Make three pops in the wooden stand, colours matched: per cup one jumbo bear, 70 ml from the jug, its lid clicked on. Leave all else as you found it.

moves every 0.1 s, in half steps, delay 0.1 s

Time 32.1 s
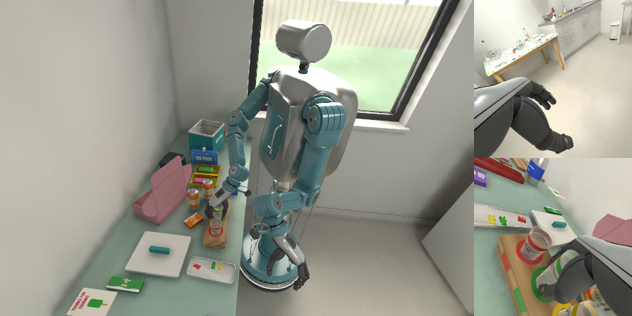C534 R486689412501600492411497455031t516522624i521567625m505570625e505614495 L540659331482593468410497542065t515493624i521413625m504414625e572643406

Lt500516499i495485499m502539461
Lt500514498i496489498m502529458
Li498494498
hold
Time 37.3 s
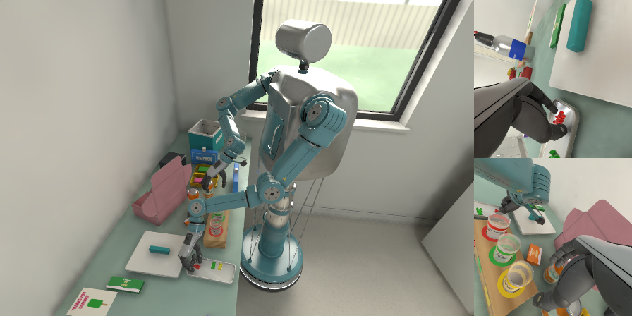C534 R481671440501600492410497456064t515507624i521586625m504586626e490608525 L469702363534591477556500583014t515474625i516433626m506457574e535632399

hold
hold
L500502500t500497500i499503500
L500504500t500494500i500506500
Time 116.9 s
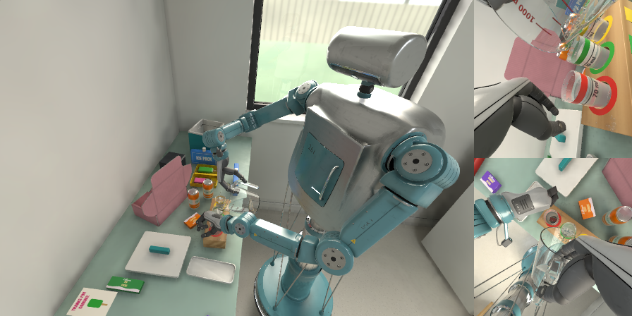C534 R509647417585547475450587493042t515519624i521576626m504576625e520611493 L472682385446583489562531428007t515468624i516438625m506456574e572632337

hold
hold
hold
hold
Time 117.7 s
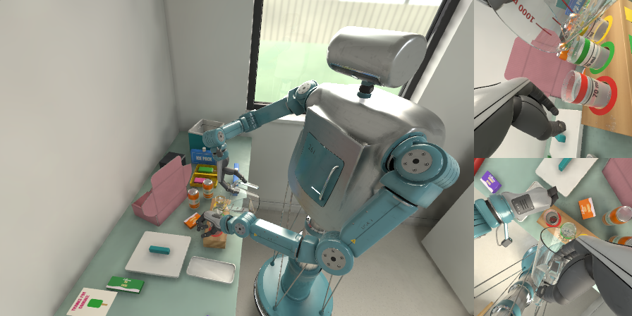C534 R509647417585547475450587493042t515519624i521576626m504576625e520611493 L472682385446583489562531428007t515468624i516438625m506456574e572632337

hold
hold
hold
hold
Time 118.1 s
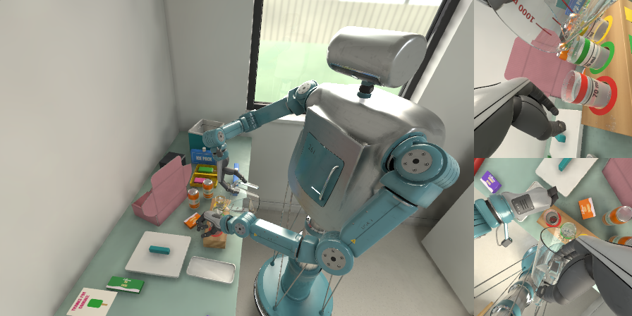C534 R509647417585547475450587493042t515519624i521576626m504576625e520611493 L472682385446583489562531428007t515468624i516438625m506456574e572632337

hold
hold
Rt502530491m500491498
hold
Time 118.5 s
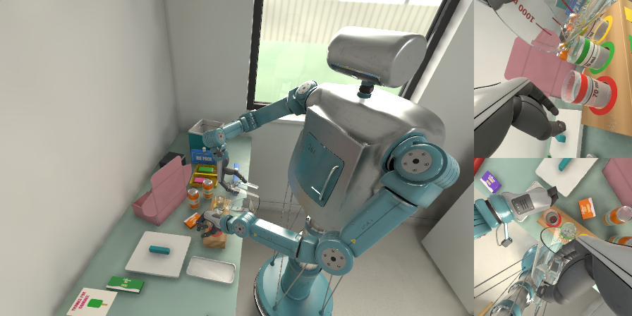C534 R509647417585547475450587493042t515519624i521576626m504576625e520611493 L472682385446583489562531428007t515468624i516438625m506456574e572632337

hold
hold
hold
hold
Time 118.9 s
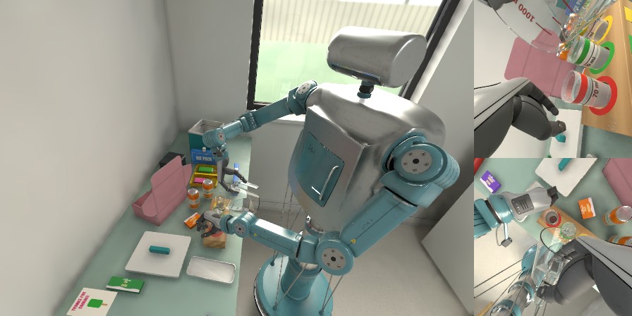C534 R509647417585547475450587493042t515519624i521576626m504576625e520611493 L472682385446583489562531428007t515468624i516438625m506456574e572632337

hold
hold
hold
hold
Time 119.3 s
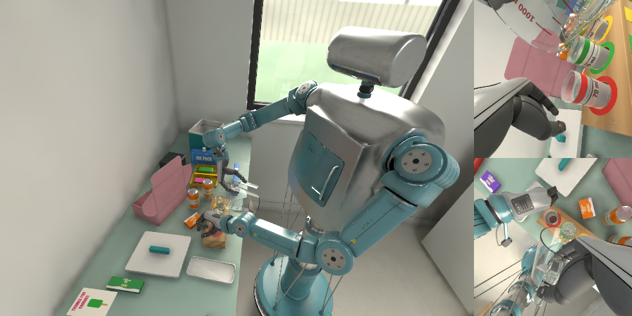C534 R509647418585547475450587493042t515519624i521576626m504576625e520611493 L472682385446583489562531428007t515468624i516438625m506456574e572632337

R496500500500500496500
R494500500500500494500
R492498498502500494500
R490498498502500492500
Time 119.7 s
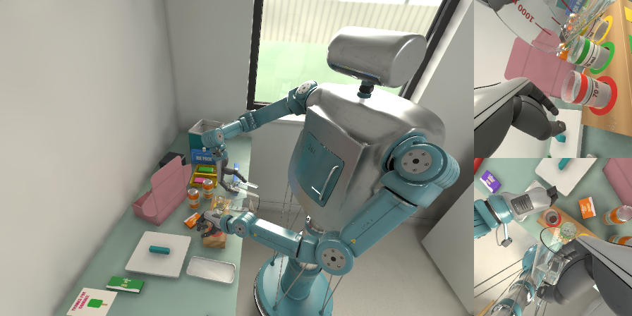C534 R508647418586545475452587493042t514519624i521576626m504576625e520611493 L472682385446583489562531428007t515468624i516438625m506456574e572632337

R490498498502498490500
R490498498500500490500
R490498498500500492500
R490498498502500492500
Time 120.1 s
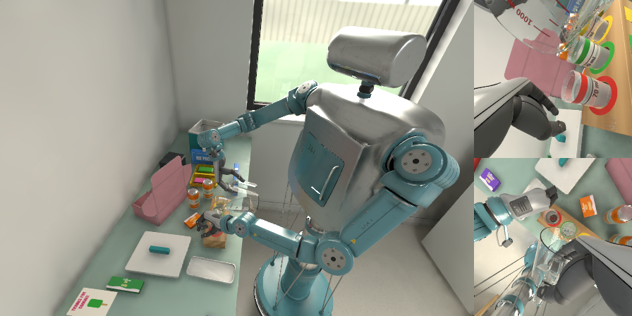C534 R506646417588541475457590494042t514519624i521576626m504576625e518610490 L472682385446583489562531428007t515468624i516438625m506456574e572632337

R492498498502500492500
R494500498
R496500500500500496500
hold
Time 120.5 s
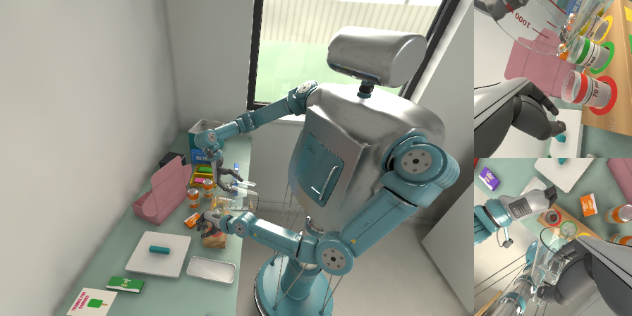C534 R505646417589538475460591495042t514519624i521576626m504576625e517610488 L472682385446583489562531428007t515468624i516438625m506456574e572632337

hold
hold
hold
hold
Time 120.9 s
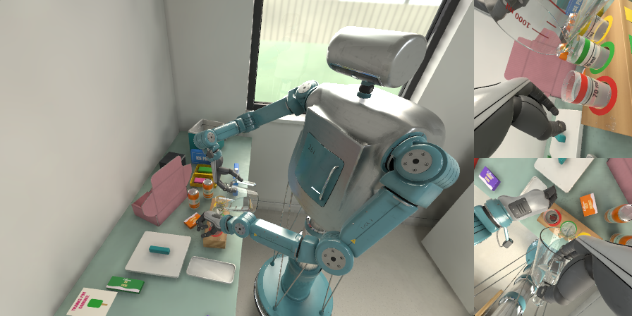C534 R505646417589538475460591495042t514519624i521576626m504576625e517610488 L472682385446583489562531428007t515468624i516438625m506456574e572632337

hold
Rt504530491
hold
R502502500500500502500
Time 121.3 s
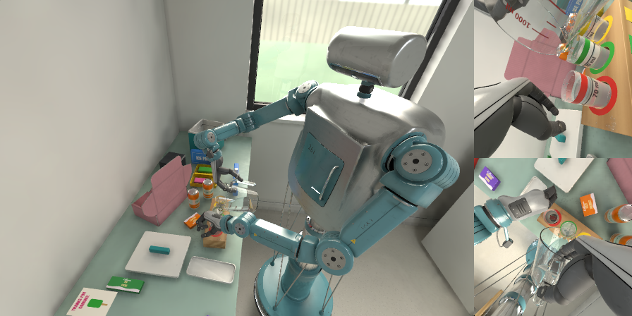C534 R505646417589538475460591495042t514519624i521576626m504576625e517610488 L472682385446583489562531428007t515468624i516438625m506456574e572632337

R508504500498500504500
R512506502498500508500
R512506502498500510500
R510506502500500508500
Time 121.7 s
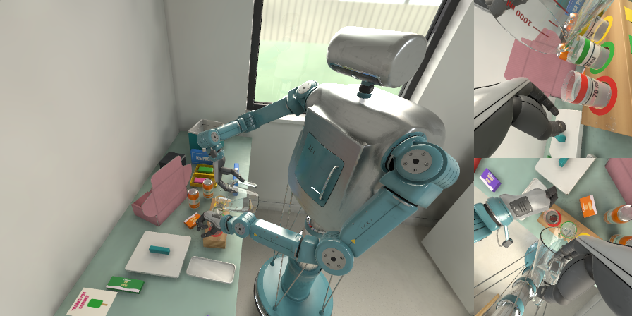C534 R507646417587542475455589494042t515519624i521576626m504576625e518610490 L472682385446583489562531428007t515468624i516438625m506456574e572632337

R508504502500500504500
R504504500500500502500
hold
R500502500
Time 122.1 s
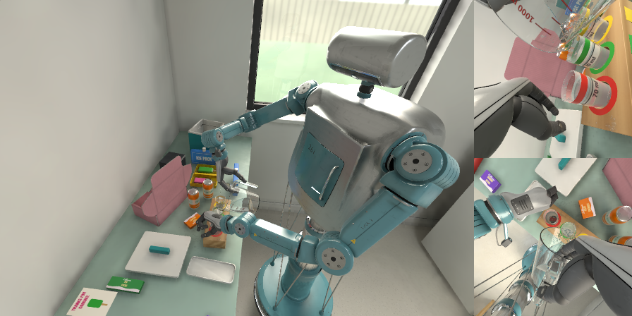C534 R508647417585546475451587493042t515519624i521576626m504576625e519611492 L472682385446583489562531428007t515468624i516438625m506456574e572632337

hold
hold
hold
hold
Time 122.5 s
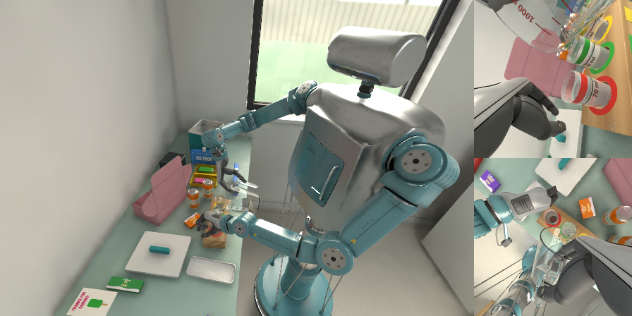C534 R508647417585546475451587493042t515519624i521576626m504576625e519611492 L472682385446583489562531428007t515468624i516438625m506456574e572632337

hold
hold
hold
hold
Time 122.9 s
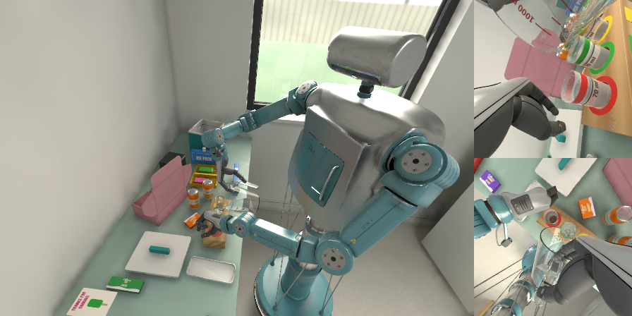C534 R508647417585546475451587493042t515519624i521576626m504576625e519611492 L472682385446583489562531428007t515468624i516438625m506456574e572632337

hold
hold
hold
hold
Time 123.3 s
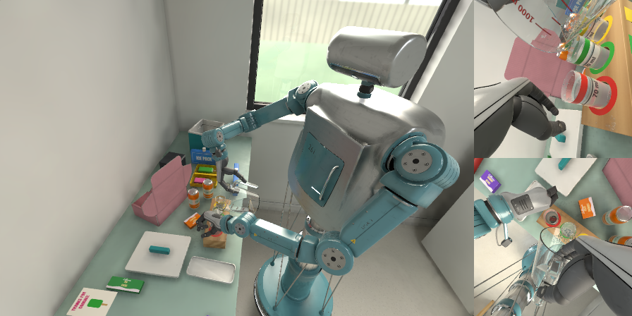C534 R508647417585546475451587493042t515519624i521576626m504576625e520611492 L472682385446583489562531428007t515468624i516438625m506456574e572632337

hold
hold
hold
hold
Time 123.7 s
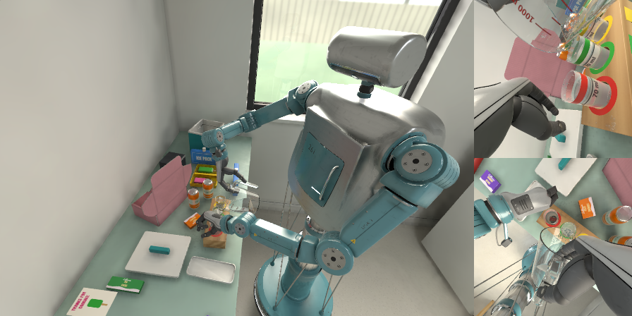C534 R508647417585546475451587493042t515519624i521576626m504576625e520611492 L472682385446583489562531428007t515468624i516438625m506456574e572632337

hold
hold
hold
hold
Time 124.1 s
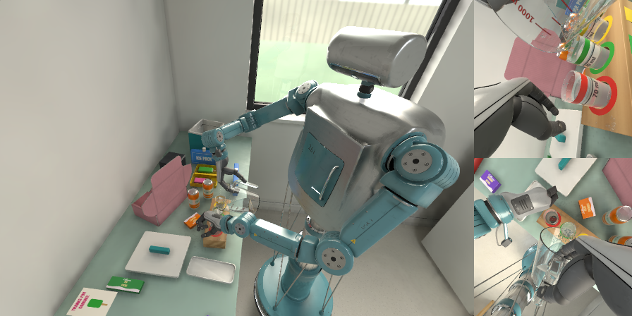C534 R508647417585546475451587493042t515519624i521576626m504576625e520611492 L472682385446583489562531428007t515468624i516438625m506456574e572632337

hold
hold
hold
hold
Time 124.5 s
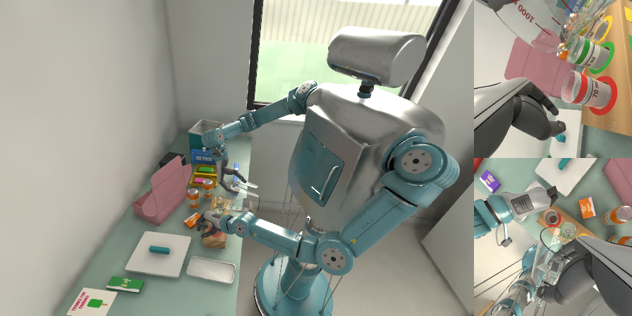C534 R508647417585546475451587493042t515519624i521576626m504576625e520611492 L472682385446583489562531428007t515468624i516438625m506456574e572632337

hold
hold
hold
hold
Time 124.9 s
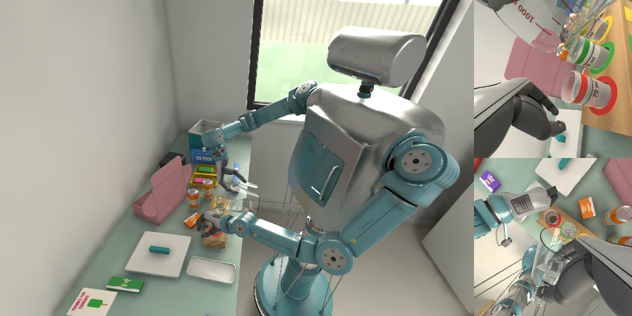C534 R508647417585546475451587493042t515519624i521576626m504576625e520611492 L472682385446583489562531428007t515468624i516438625m506456574e572632337

hold
Rt505530491
hold
hold
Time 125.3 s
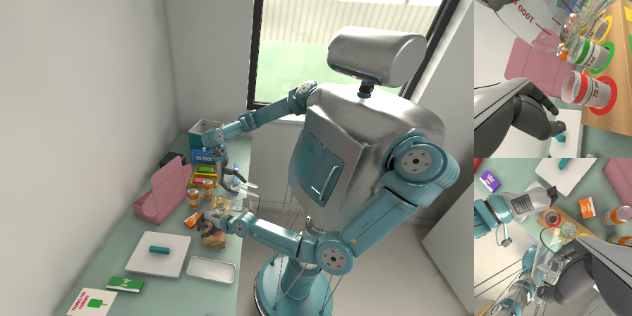C534 R508647417585546475451587493042t515519624i521576626m504576625e520611492 L472682385446583489562531428007t515468624i516438625m506456574e572632337

hold
hold
hold
hold
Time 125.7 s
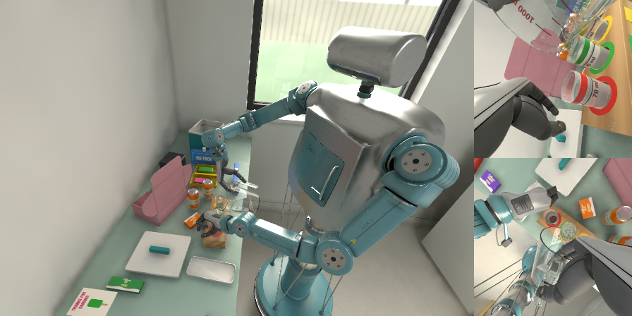C534 R508647417585546475451587493042t515519624i521576626m504576625e520611492 L472682385446583489562531428007t515468624i516438625m506456574e572632337

hold
hold
hold
hold
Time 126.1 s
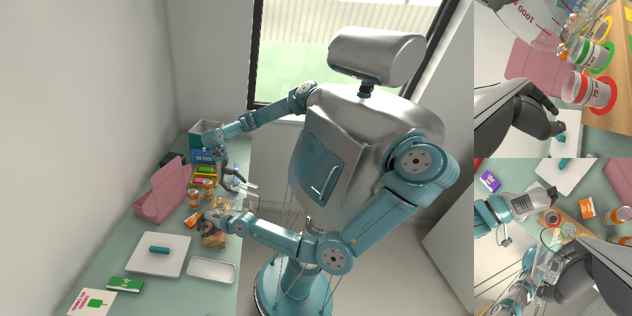C534 R508647417585546475451587493042t515519624i521576626m504576625e520611492 L472682385446583489562531428007t515468624i516438625m506456574e572632337

hold
hold
R504502502500500504500
R510504502498500508500
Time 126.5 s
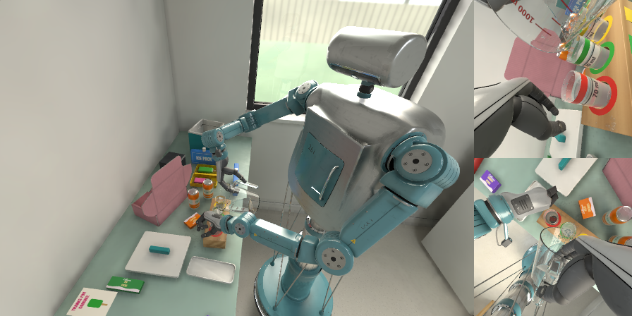C534 R508647417585546475451587493042t515519624i521576626m504576625e520611492 L472682385446583489562531428007t515468624i516438625m506456574e572632337

R518504504498500514500
R522504504498500518500 L500498502
R524496504498500518500 L500482506500500502500
R520486506496500516500 L502462514502500504500
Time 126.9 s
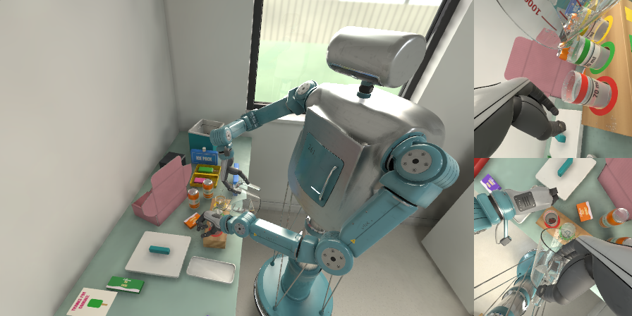C534 R512649418579555474441580492042t517520624i521577626m504577626e522611497 L472681385446583489562531428007t515468624i516438625m506456574e572632337

R514482520498500510500t502528492i500482496m500489497 L504440522502500508500
R510482536498500504500 L504432532504502510500
R507488548 L507448552506504516500
R505496554500500500500 L507474566508504522500
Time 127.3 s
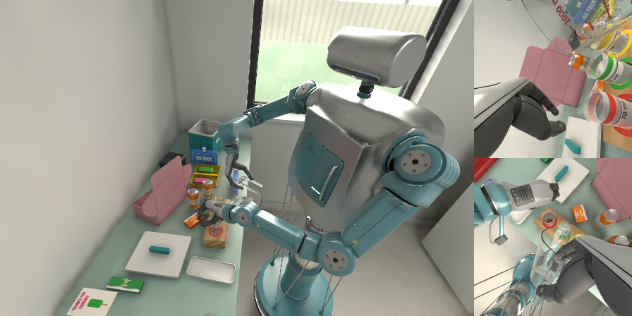C534 R515645423575560473436576491042t517520624i521577626m504577626e525609503 L472669391441580492559536428007t515468624i516438625m506456574e574633337

R503500554 L507492560506502522500
R503502550 L507500544504502516500
R500510536 L504502522
R498520522500498498500t501528491
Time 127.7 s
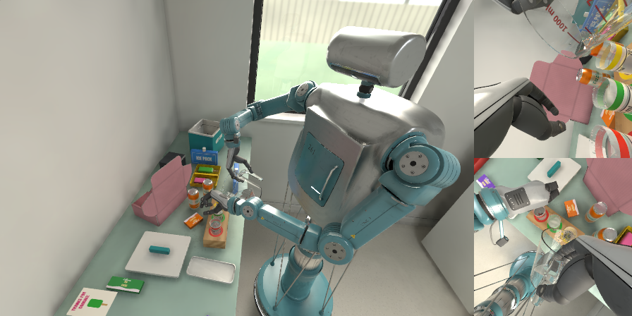C534 R515646435575560473436576491042t517520624i521577626m504577626e531604514 L474667402431572496552547429007t515468624i516438625m506456574e579637348

R496526510 L500500500
R496522502502500496500
R490508498502500490500
R484494496502500484500
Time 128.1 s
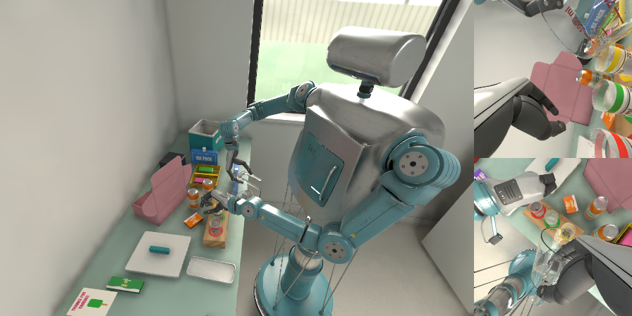C534 R515650436577558474438578491042t516520624i521576625m504577625e532605514 L474667402431572496552547429007t515468624i516438625m506456574e579637348

R478492496504500482500
R478492498504500482500
R482492498502500486500
R486494498502500488500i500485497m500491497
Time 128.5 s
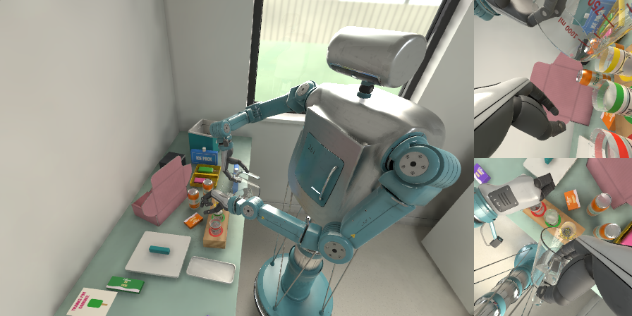C534 R511648435583550475447585493042t515519624i521576625m504576625e528606509 L474667402431572496552547429007t515468624i516438625m506456574e579637348

R490496498502500490500
R492498498
hold
hold
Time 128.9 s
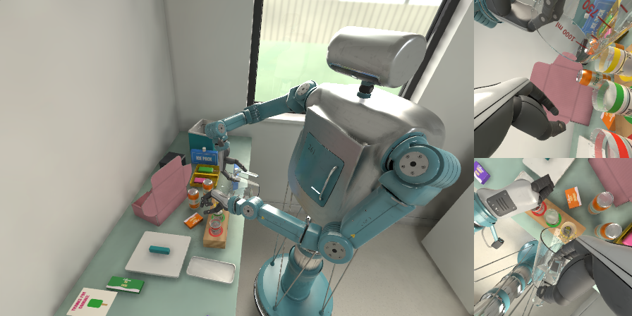C534 R509647435586545475452587493042t515519624i521576625m504576624e525606506 L474667402431572496552547429007t515468624i516438625m506456574e579637348

hold
R498500500500500498500
hold
R496500500500500496500
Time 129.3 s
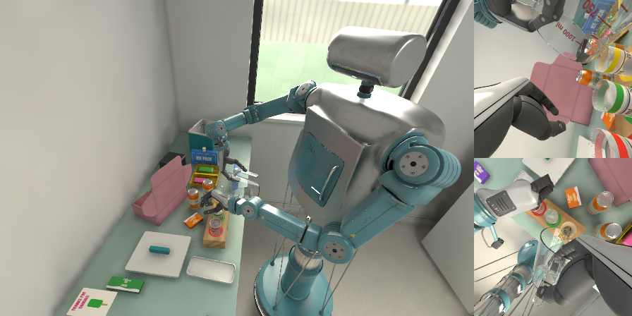C534 R509647435586545475452588493042t515519624i521576625m504576624e525606506 L474667402431572496552547429007t515468624i516438625m506456574e579637348

R492498498502500492500
R486496498502500490500
R484494496502500488500
R486496496502500488500
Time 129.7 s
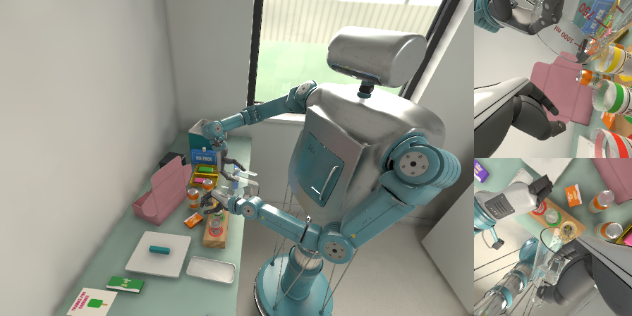C534 R508646435588541475457590494042t515519624i521576625m504576624e524607504 L474667402431572496552547429007t515468624i516438625m506456574e579637348

R486496498502500488500
R488496498500500490500
R488498498500500492500e486490488
R490498498502500492500e484486490
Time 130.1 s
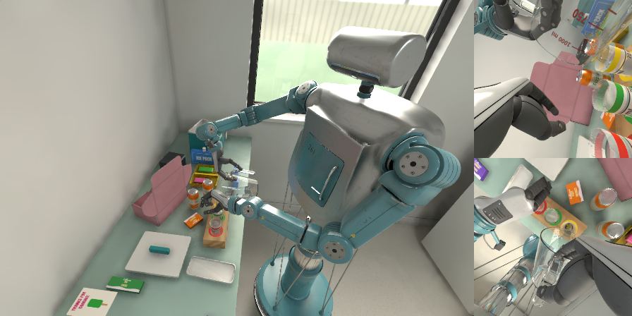C534 R505645434591533476464593495042t515519624i521576625m504576624e521606500 L474667402431572496552547429007t515468624i516438625m506456574e579637348

R490498498502500492500e486488490
R490498498500500494500e490494490
R492498498500500496500e492496492
R496500500500500496500
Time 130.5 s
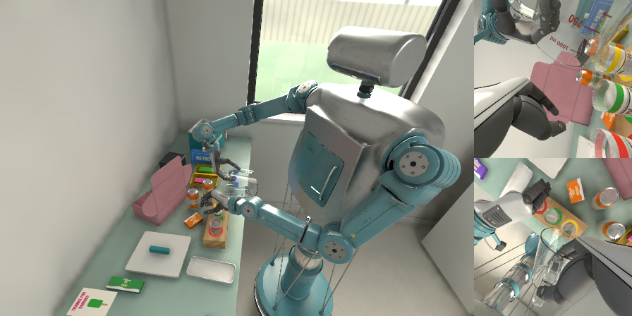C534 R503644434592530476468595496042t515519624i521576625m504577624e518604498 L474667402431572496552547429007t515468624i516438625m506456574e579637348

R498500500
hold
Rt501529492i500484497
Rt502530492i500480496m500489498
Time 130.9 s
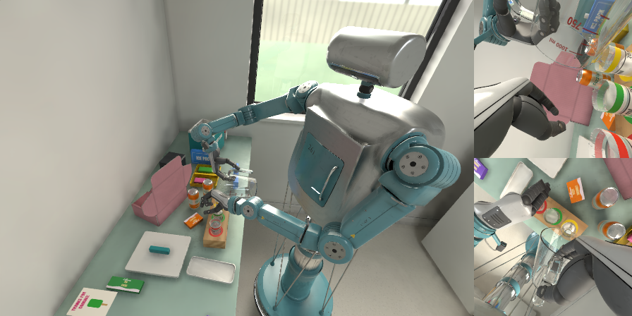C534 R503644434593529476469595496042t515519624i521576625m504577624e518604498 L474667402431572496552547429007t515468624i516438625m506456574e579637348

hold
hold
hold
R498500500500500498500
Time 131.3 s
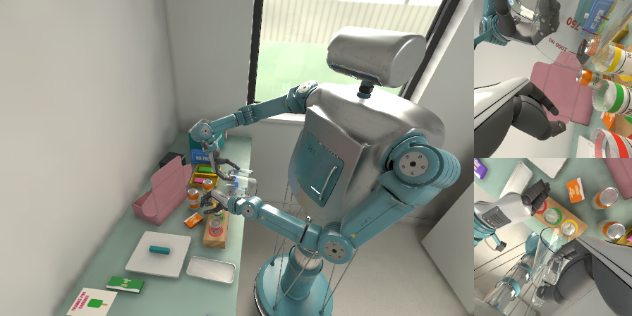C534 R503644434593529476469595496042t515519624i521576625m504576625e518604498 L474667402431572496552547429007t515468624i516438625m506456574e579637348

hold
hold
hold
hold
